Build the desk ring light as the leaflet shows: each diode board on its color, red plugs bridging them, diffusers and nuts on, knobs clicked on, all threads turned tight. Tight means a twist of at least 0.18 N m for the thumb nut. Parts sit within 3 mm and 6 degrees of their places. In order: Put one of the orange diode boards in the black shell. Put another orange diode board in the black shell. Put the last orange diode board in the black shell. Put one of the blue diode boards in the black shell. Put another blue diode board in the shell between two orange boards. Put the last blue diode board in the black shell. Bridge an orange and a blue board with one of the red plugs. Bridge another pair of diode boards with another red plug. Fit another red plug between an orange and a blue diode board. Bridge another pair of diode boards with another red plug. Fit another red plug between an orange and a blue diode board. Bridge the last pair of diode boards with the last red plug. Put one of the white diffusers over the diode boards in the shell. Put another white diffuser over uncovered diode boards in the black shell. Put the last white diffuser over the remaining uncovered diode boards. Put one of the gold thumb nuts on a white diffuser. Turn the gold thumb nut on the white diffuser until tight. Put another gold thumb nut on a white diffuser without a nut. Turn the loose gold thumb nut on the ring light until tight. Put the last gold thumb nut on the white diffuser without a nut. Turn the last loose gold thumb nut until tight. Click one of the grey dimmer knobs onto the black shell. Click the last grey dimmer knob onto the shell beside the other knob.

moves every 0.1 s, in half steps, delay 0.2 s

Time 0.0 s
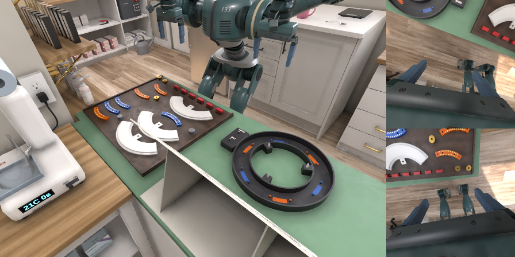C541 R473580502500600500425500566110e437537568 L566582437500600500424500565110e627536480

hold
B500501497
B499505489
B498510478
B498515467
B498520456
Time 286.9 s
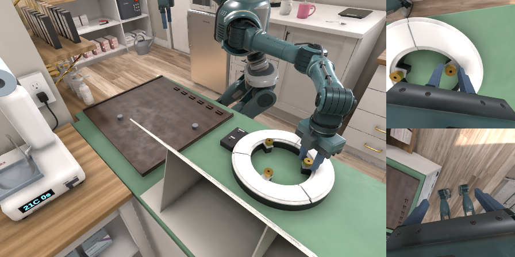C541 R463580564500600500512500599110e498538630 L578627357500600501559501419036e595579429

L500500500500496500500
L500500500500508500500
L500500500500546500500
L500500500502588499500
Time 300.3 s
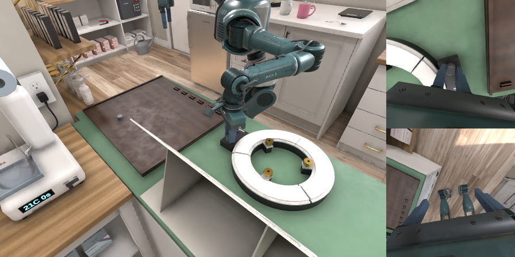C541 R463580564500600500512500599110e498537631 L525628388500600500477500597023e590574426

hold
L501500502500500500510
hold
hold
hold
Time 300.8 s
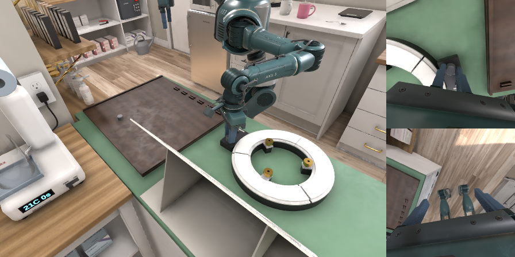C541 R463580564500600500512500599110e498537631 L525628388500600500477500597033e590574426

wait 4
L497500499
hold
hold
hold
L502484499
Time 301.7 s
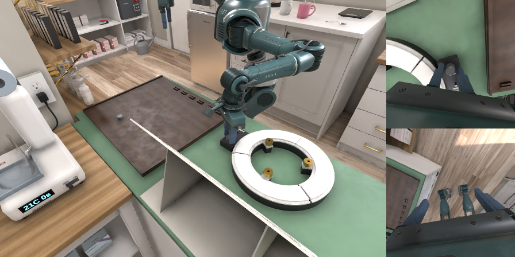C541 R463580564500600500512500599110e498537631 L525628388500600500477500597033e590574425

L497466502500498500500
L472460512500490500500
L439464525500484500500
L408478536502476499500e439498464
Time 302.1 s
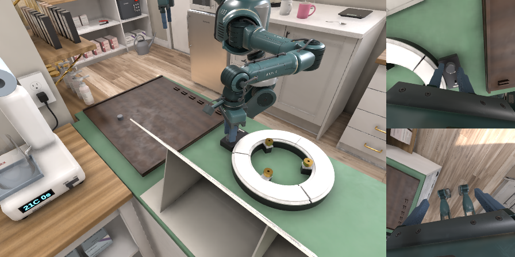C541 R463580564500600500512500599110e498537631 L524623389500600500475500597033e589573425

L390492544500470500500e421502459
L384500546500468500500e410502460
L382502547500468500503e403502465
L384500546501468502500
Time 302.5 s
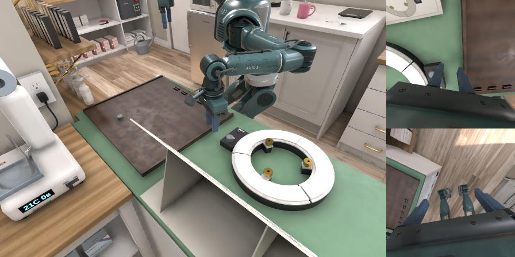C541 R463580564500600500512500599110e498537631 L501619398500600499455501589033e573572417

L384502546501468502500
L382502547500468500500
L382500547500468500500
L384500546500468500500
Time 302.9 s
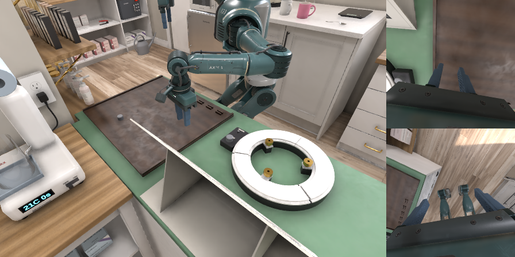C541 R463580564500600500512500599110e498537631 L479620407500600500438500578036e550572412

L384500546499468503500
L384502546499468503500
L384500546500468500500
L381500545500470500500
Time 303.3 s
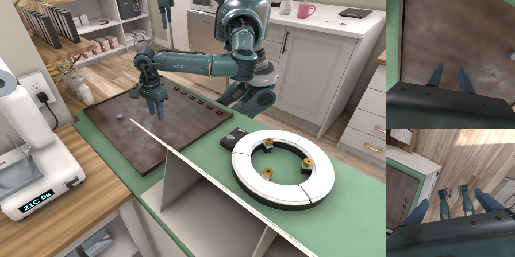C541 R463580564500600500512500599110e498537631 L454620417500600500421500562036e526574415

L382502544498470501500
L395506541499472503500e401498558
L407510535499474503500
L437514521498482501500
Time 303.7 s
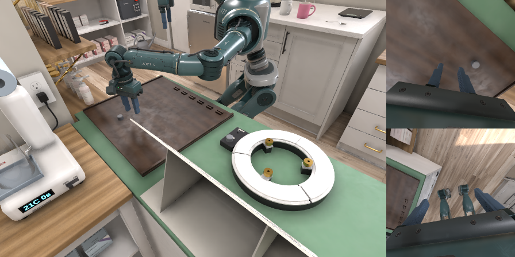C541 R463580564500600500512500599110e498537631 L430620427501600500409501542036e501575427

L466518511498492501500
L488512501
L496504498
hold
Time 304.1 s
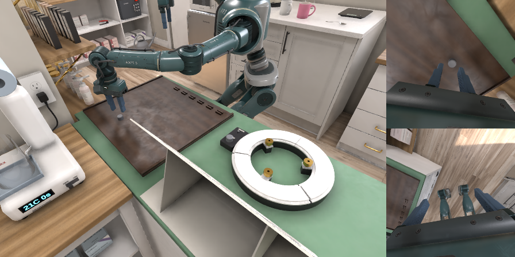C541 R463580564500600500512500599110e498537631 L418623432501600500405501532036e493576434

hold
hold
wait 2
L501510502
L501520502500498500500
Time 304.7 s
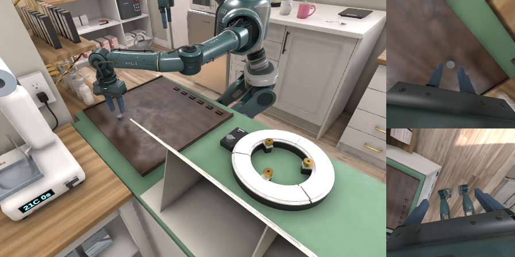C541 R463580564500600500512500599110e498537631 L418623432500600500405500533036e493576434

L499528503
L499532503
L499530503
L500524500
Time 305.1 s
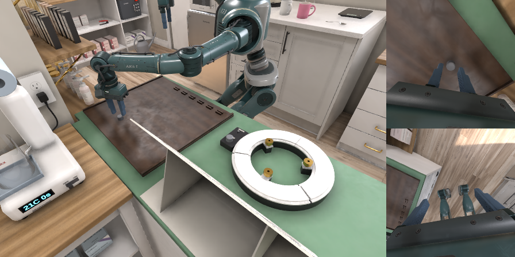C541 R463580564500600500512500599110e498537631 L418629432500600500405500532036e493578434

L500516500
L500508500
L500502500
L500500500500500500464
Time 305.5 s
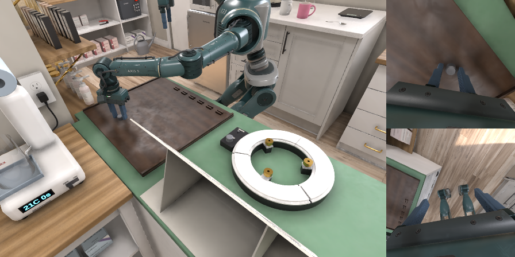C541 R463580564500600500512500599110e498537631 L418633432500600500405500532036e493579434

hold
hold
hold
L500500500
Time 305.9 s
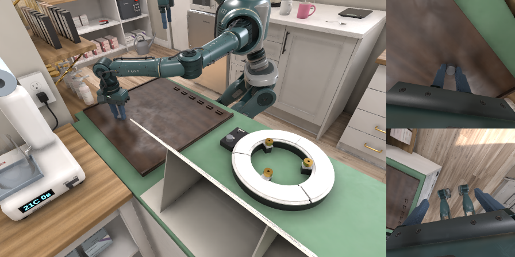C541 R463580564500600500512500599110e498537631 L418633432500600500405500532023e493579434

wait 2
L500486500
L502470499
L515450494498498501500
L536438490500494500500
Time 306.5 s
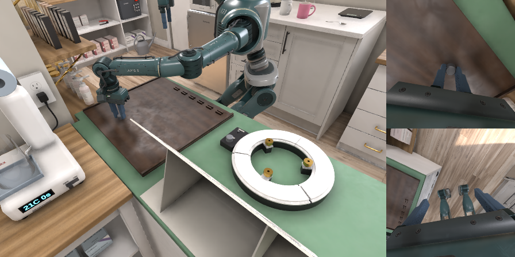C541 R463580564500600500512500599110e498537631 L418630432500600500405500532023e493578434

L567448481501488502500
L593470473502482499500
L613490466502480499500
L620498466502478499500
